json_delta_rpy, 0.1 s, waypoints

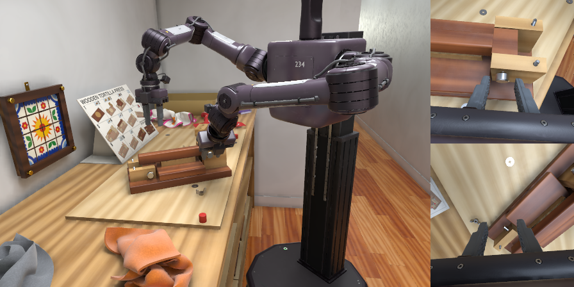R 497 -326 1006, 1 1 -100, -49 87 0, 44. L 402 -106 919, -20 -63 -75, -95 30 0, 38. Base. Camera 922 683 1279, -53 -78 -32, -82 58 -4

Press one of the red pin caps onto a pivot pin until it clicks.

{"right": {"position": {"x": 7.8, "y": 39.0, "z": -11.0}, "rotation": {"roll": 1.7, "pitch": -2.7, "yaw": 6.0}, "grip": 0.35}, "left": {"position": {"x": 6.6, "y": 24.4, "z": 21.4}, "rotation": {"roll": -0.3, "pitch": 0.2, "yaw": 0.1}}, "base": {"forward": 0.1, "left": -0.1, "turn_left": 0.0}}
